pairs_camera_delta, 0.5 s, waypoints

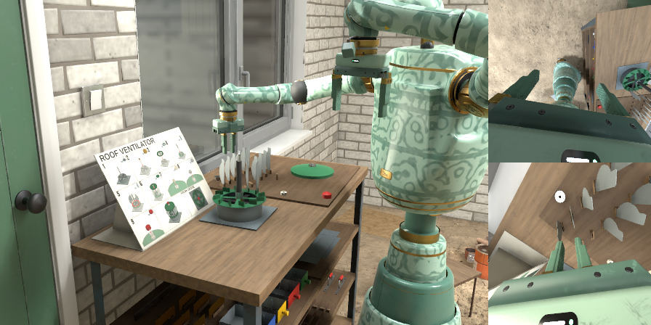R -59 -47 1836, 0 96 29, 87 -14 47, 22. L 259 -123 1089, 0 96 28, -69 -20 69, 110. Base. Camera 621, 0 -96 -28

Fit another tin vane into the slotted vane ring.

R: position x=-21 y=+19 z=-6 | L: position x=+0 y=+0 z=+0 | base forward=+0 left=+0 turn_left=+0.0
